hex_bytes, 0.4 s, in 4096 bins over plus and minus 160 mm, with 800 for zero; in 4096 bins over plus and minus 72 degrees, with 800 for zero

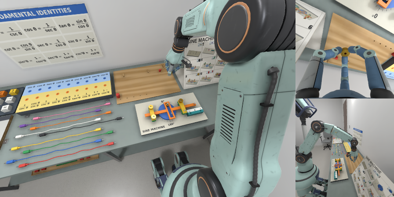R 135 499 516, -7 100 3, -99 -6 -12, 19, tips 0 -16 146, 16 9 146, -15 9 146. Base. Camera 635, 0 84 55, 100 0 0

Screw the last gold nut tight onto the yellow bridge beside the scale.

D7876577D7B084C44CF86800800800800800800800800800800800800
